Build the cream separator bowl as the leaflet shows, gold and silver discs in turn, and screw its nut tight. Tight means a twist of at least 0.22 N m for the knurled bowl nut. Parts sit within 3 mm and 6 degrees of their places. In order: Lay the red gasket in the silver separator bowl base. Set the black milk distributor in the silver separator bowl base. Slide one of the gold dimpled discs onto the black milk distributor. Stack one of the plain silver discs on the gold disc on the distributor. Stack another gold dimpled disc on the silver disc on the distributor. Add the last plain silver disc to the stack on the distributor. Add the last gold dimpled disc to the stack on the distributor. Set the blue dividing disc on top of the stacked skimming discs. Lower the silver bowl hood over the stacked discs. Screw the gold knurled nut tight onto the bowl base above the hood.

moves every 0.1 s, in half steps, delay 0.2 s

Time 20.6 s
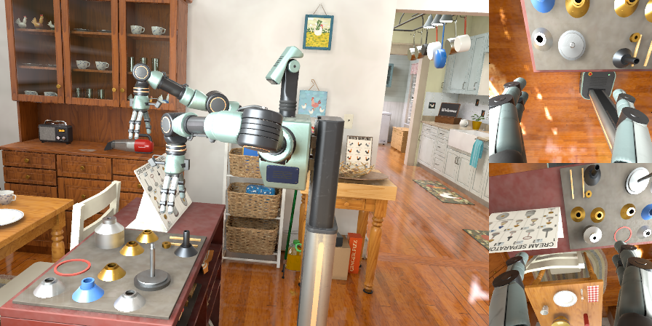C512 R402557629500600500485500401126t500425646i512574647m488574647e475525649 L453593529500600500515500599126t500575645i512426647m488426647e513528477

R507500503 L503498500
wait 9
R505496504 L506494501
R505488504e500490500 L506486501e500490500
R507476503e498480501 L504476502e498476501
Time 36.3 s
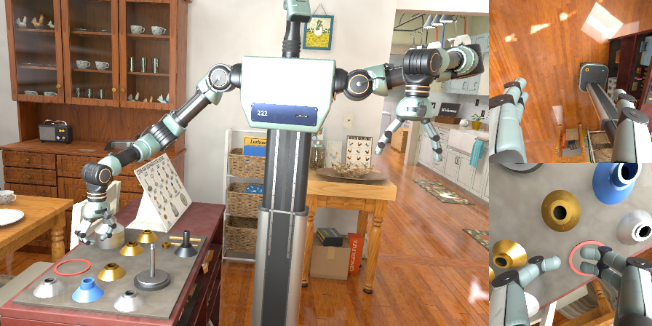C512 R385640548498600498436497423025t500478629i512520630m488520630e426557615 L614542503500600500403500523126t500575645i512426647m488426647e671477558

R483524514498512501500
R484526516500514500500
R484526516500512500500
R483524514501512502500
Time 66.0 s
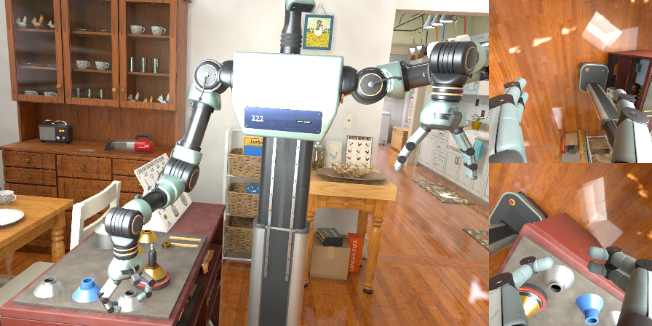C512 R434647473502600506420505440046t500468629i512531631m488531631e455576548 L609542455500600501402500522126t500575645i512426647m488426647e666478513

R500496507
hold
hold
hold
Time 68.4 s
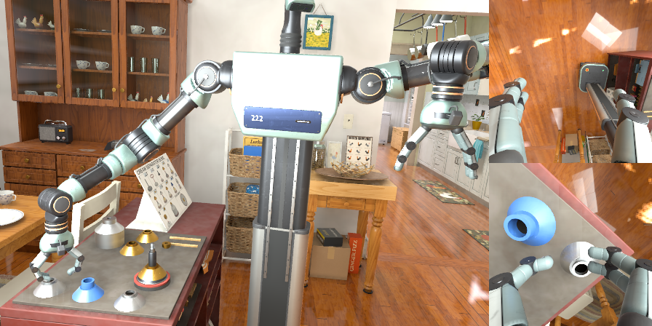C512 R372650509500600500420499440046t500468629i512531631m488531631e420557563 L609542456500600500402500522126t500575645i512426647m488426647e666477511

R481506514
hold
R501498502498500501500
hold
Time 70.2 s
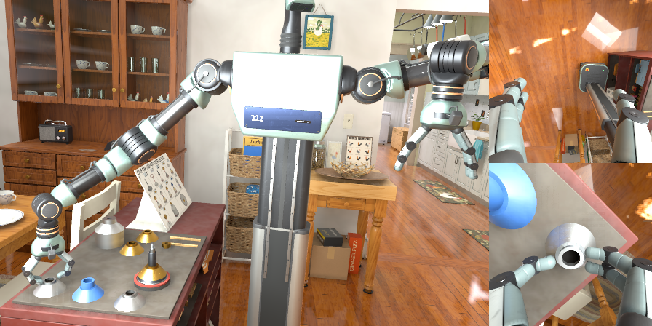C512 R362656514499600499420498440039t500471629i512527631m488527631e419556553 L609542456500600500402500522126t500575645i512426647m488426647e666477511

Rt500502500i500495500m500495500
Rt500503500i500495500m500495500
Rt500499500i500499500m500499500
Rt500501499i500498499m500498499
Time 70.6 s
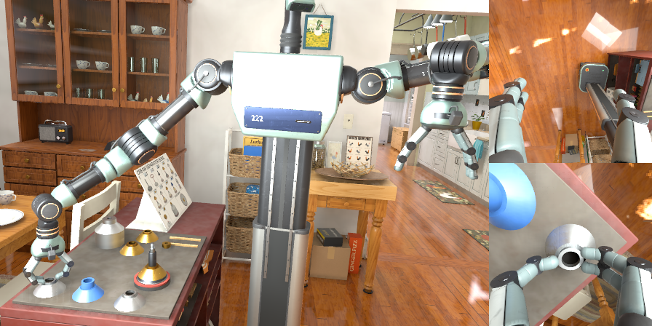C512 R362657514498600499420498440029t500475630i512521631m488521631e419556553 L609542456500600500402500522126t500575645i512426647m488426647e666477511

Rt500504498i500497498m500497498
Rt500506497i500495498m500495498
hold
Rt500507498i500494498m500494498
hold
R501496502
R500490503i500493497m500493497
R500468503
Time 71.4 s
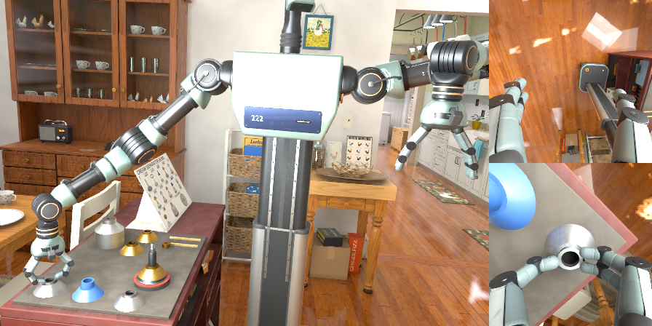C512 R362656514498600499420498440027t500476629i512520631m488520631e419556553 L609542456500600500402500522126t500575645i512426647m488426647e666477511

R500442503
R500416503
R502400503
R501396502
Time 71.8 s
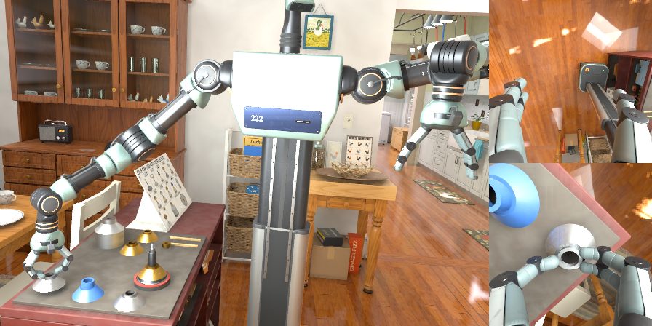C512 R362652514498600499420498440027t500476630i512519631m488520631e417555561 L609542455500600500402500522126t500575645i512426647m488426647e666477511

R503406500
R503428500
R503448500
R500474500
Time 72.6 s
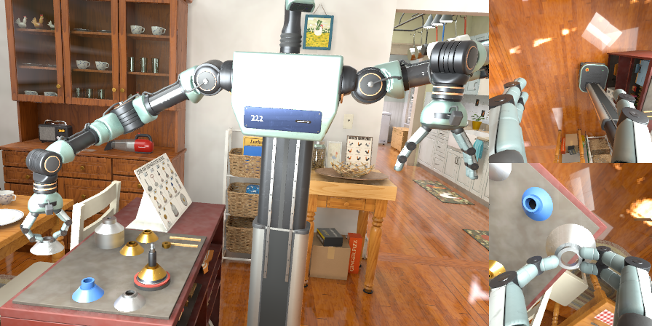C512 R362623514498600499420498440027t500475630i512519631m488520631e406536576 L609542456500600500402500522126t500575645i512426647m488426647e666477511

B499503490
B498508475
B498514458
B497518446
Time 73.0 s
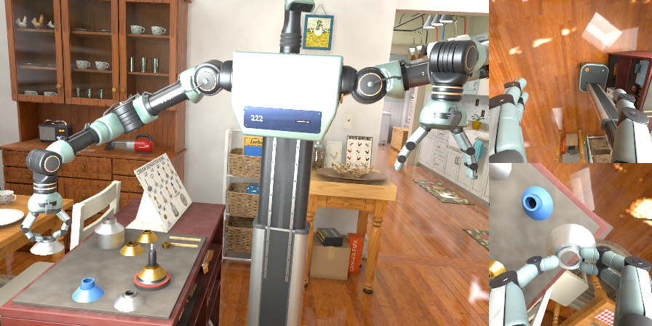C512 R362623514498600499420498441027t500475630i512519631m488520631e406536577 L608542455500600500403500522126t500575645i512426647m488426647e665477510

B496521438
B496521436
B497520440
R501498502 B498516449
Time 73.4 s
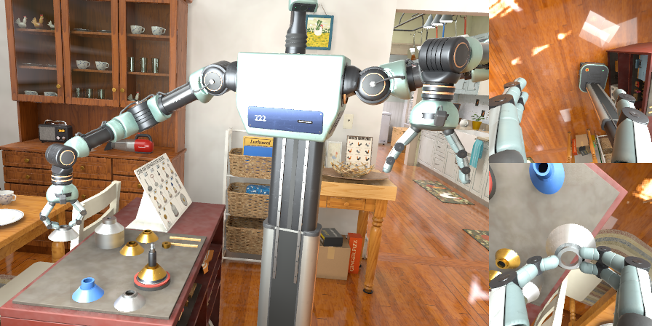C512 R364623542498600499411498454027t500475630i512519631m488520631e417536596 L598541445500600500407500538126t500575645i512426647m488426647e663477490

B498511465
B499505482
B500502489
B500503480
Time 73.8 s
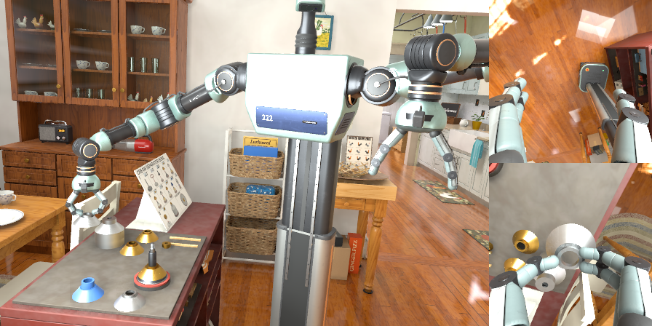C512 R371622568498600500405498468027t500475630i512519631m488520631e431536614 L587542436500600500414500551126t500575645i512426647m488426647e658477472

B500507463
B500510448
B501511439
B501512436
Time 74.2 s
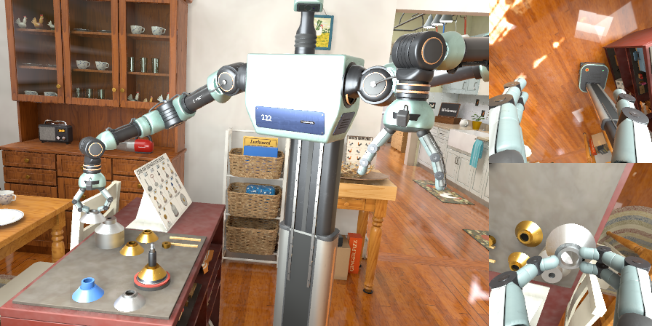C512 R372623580498600500403498475027t500475630i512519631m488520631e436536621 L579541434500600500418500557126t500575645i512426647m488426647e653477464

B501511439
B500509448
B500507461
B500504478
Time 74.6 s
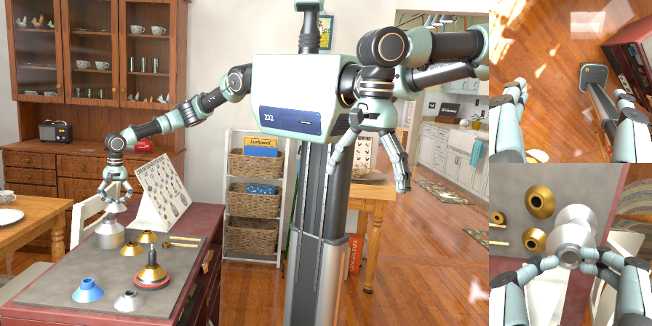C512 R382623606498600500400498491027t500475630i512519631m488520631e453536639 L562542428500600500428500570126t500575645i512426647m488426647e637477444

hold
hold
hold
hold
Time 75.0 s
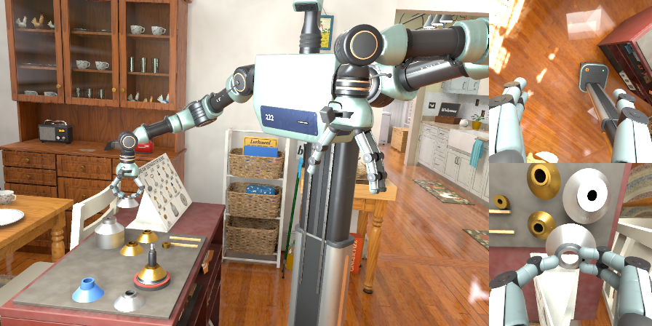C512 R389623622498600500400498501027t500475630i512519631m488520631e461536645 L550542427500600500436500576126t500575645i512426647m488426647e629477437

R514496478
R528494453
R541492431
R549490413
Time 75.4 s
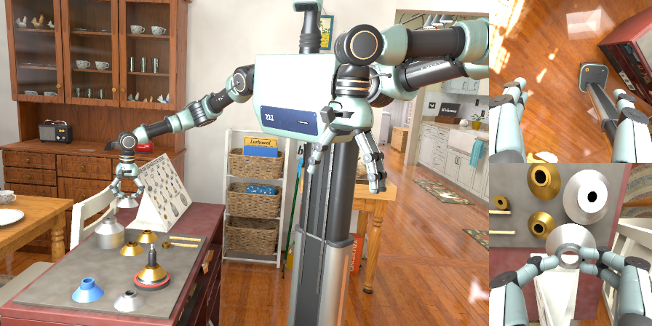C512 R390623620498600500400498501027t500475630i512519631m488520631e461536645 L550542427500600500435500576126t500575645i512426647m488426647e629477437

R552490408499500498500
R552492408
R551492409500500497500
R551492407
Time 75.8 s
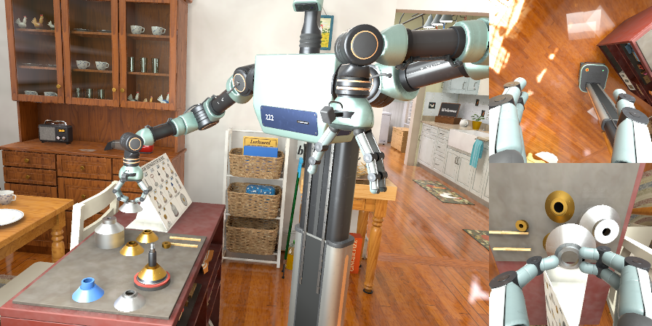C512 R399621602498600500400498500027t500475630i512519631m488520631e464540644 L551542427500600500435500576126t500575645i512426647m488426647e629477437

R551492407
R551492409499500498500
R551490407
R551490409
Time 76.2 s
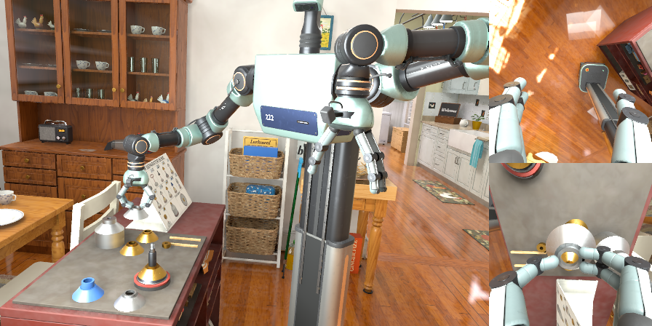C512 R410620582499600501400499500027t500475630i512519631m488520631e469554635 L551542427500600500435500576126t500575645i512426647m488426647e629477437

R551492409t500508496i500495498m500495498
R552494408500500497500
R549496411
R551498409
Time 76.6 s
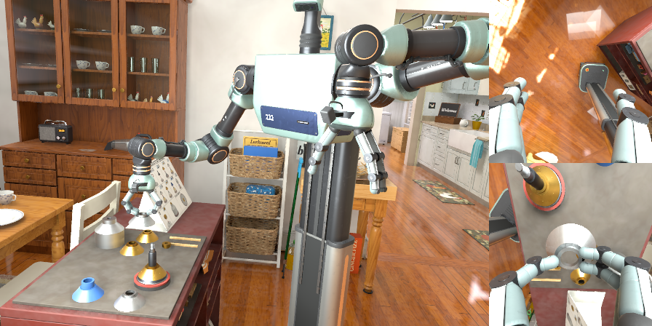C512 R420618561500600500400500501027t500475630i512519631m488520631e477569617 L551542427500600500435500576126t500575645i512426647m488426647e629477437

R548504416
R544508424
R532510442499500498500
R522510462
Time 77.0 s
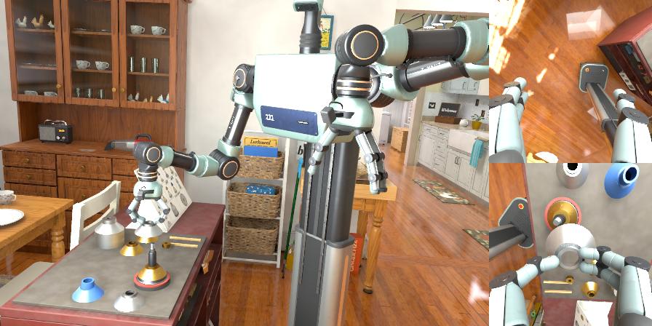C512 R431619542501600500400501501027t500476630i512519631m488520631e488578594 L551542426500600500435500576126t500575645i512426647m488426647e629477437

R510506483
R503502498
hold
hold
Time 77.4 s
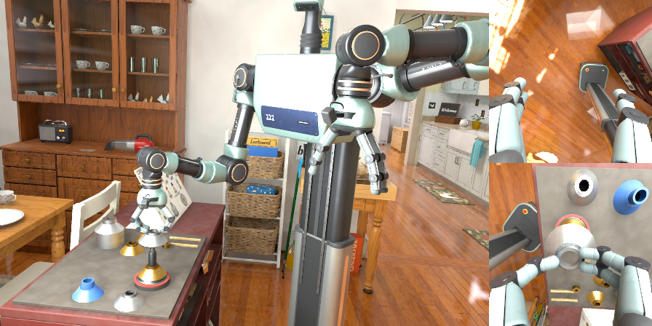C512 R436621532502600500400502501027t500476630i512519631m488520631e494579583 L551542426500600500435500576126t500575645i512426647m488426647e629477437

hold
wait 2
R499500506
hold
hold
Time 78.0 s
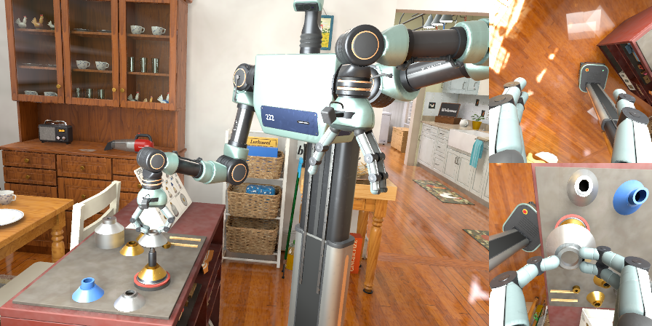C512 R436621532502600500400502501026t500476630i512519631m488520631e494579583 L551542426500600500435500576126t500575645i512426647m488426647e629477437

hold
R500516503500500497500
R498538501t500505498i500494498m500494498
R498550501500500497500t500503500i500496499m500496499
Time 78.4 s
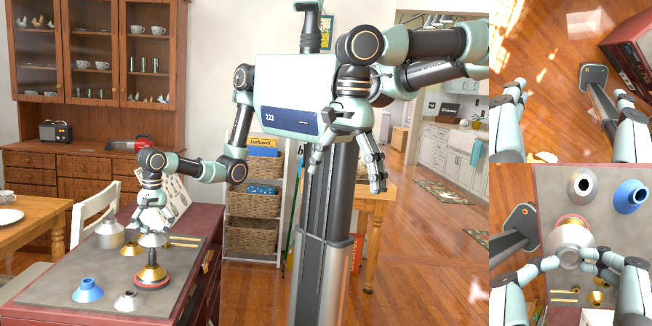C512 R436621532502600500400502501022t500479628i512518630m488518630e494579583 L551542426500600500435500576126t500575645i512426647m488426647e629477437

R500542503t500501503i500497502m500497502
R500522503t500502503i500497502m500497502
Rt500503502i500497502m500497502
Rt500504500i500495500m500495500
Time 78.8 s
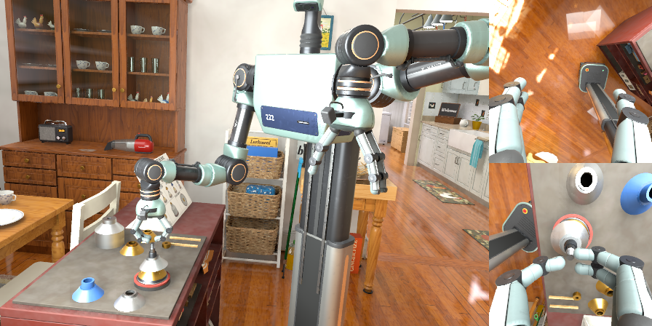C512 R435630532504600501400504501011t500484628i512512629m488512629e494579583 L551542426500600500435500576126t500575645i512426647m488426647e629477437

Rt500505500i500495500m500495500
Rt500505500i500495500m500495500
Rt500501500i500498500m500497500
Rt500494500i500507501m500506501
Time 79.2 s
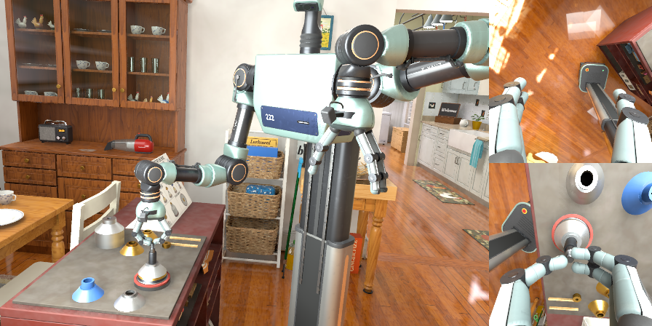C512 R436631532504600501400504501003t500488630i512507631m488508631e494579583 L551542426500600500435500576126t500575645i512426647m488426647e629477437

R497498502t500485501i500519501m500518500
R500494503t500481501i500523499m500523499
R499492508t500485499i500518499m500518499
R494490529
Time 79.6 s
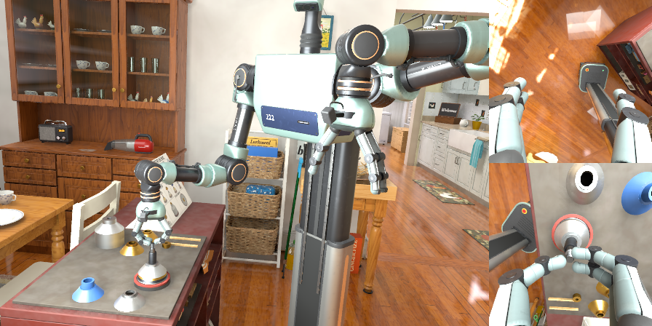C512 R435631532504600501400504501013t500482630i512513632m488513632e494579583 L551542426500600500435500576126t500575645i512426647m488426647e629477437

R485492555t500497499i500505500
R477506581m500502500
R472520599498500501500
R471528604500500503500
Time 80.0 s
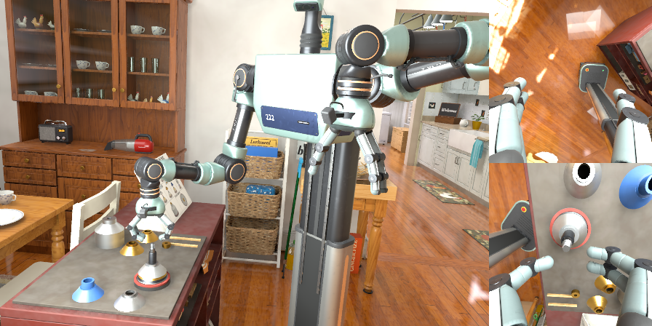C512 R434629538504600501400504501045t500468629i512530631m488530631e492579589 L551542426500600500435500576126t500575645i512426647m488426647e629477437

R472530599
R472530599500500503500
R472530599
R472530599
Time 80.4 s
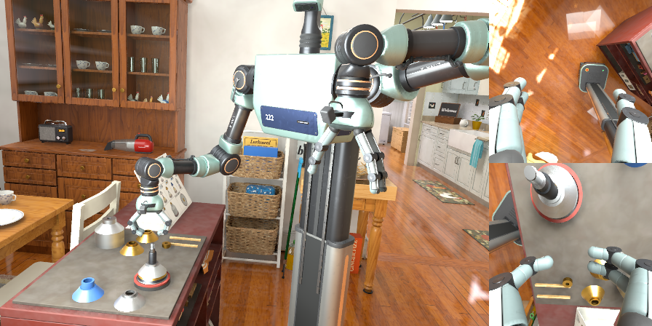C512 R428635559502600501400502501046t500468630i512531631m488531631e486574611 L551542427500600500435500576126t500575645i512426647m488426647e629477437

R471530600500500503500
R471532600
R472532599500500503500
R472532599
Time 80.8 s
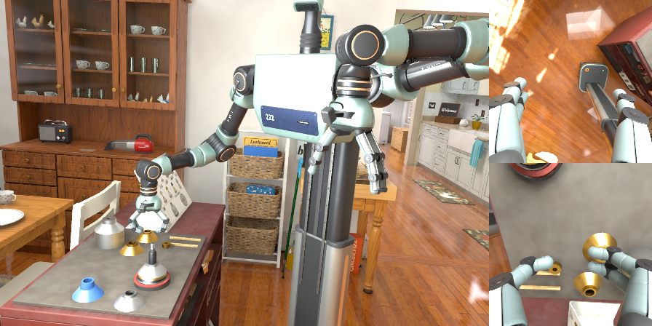C512 R421642580501600500400501501046t500468630i512531631m488531631e481565629 L551542426500600500435500576126t500575645i512426647m488426647e629477437

R474530597500500503500
R475528592
R478526580500500503500
R483520562
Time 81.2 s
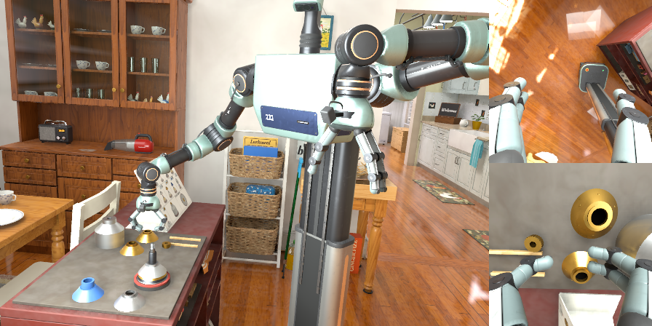C512 R415649601500600500400500501046t500468630i512531631m488531631e478557638 L551542427500600500435500576126t500575645i512426647m488426647e629477437

R491510539
R496504518
hold
hold
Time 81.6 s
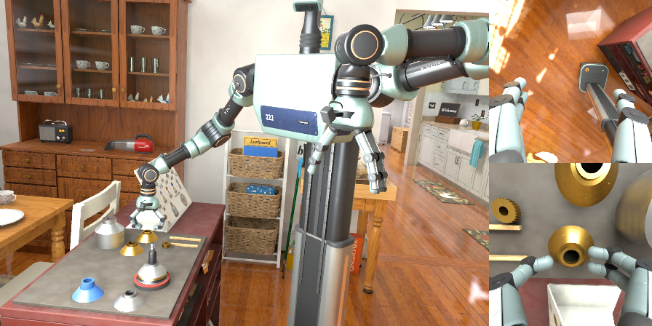C512 R411653614499600500400499501046t500468630i512531631m488531631e476554640 L551542427500600500435500576126t500575645i512426647m488426647e629477437

hold
hold
R503498500
R504498499
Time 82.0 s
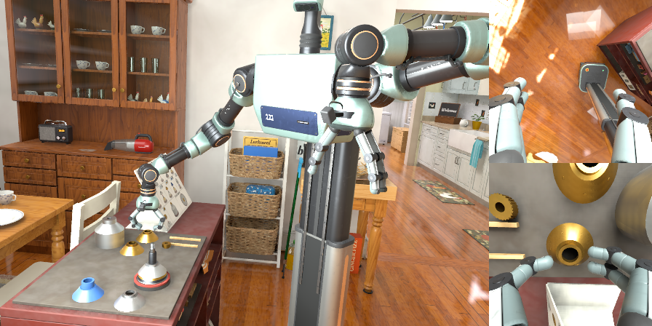C512 R411654615498600500400498501046t500468630i512531631m488531631e476554640 L551542427500600500435500576126t500575645i512426647m488426647e629477437

hold
hold
R500510500i500498500m500498500
R500520500t500503500i500495500m500495500
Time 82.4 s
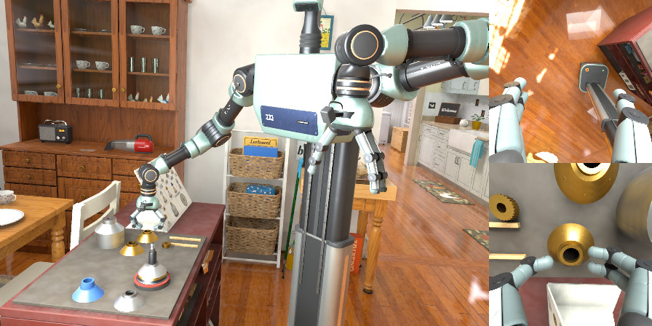C512 R411654615498600500400498501046t500468630i512531631m488531631e476554640 L551542427500600500435500576126t500575645i512426647m488426647e629477437

R501514502m500495500
R501504502t500506500i500495500m500495500
Rt500505500i500495500m500495500
Rt500504500i500495500m500495500
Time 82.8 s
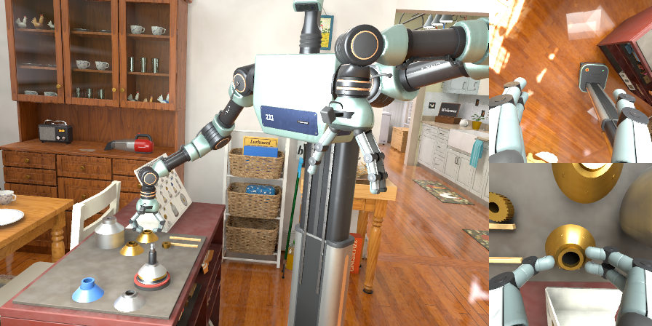C512 R411657615498600500400498501039t500470630i512527631m488527631e476556638 L551542427500600500435500576126t500575645i512426647m488426647e629477437

Rt500503500i500495500m500495500
Rt500503500i500495500m500495500
Rt500503500i500495500m500501500
Rt500499500i500495500m500501500
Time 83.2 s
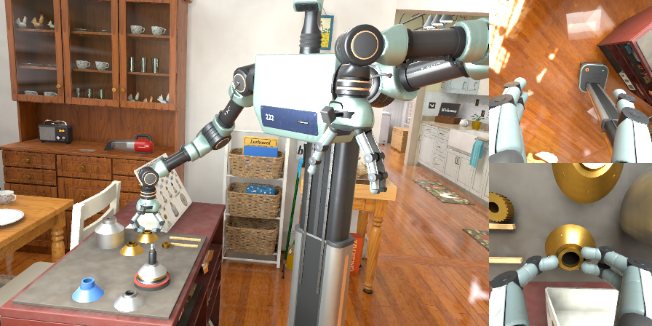C512 R411657615498600500400498501030t500475630i512522631m488522631e476556638 L551542427500600500435500576126t500575645i512426647m488426647e629477437

Rt500501499i500499499m500498499
Rt500503498i500497498m500495499
hold
Ri500498499m500497499
Rt500504498i500497498m500496498
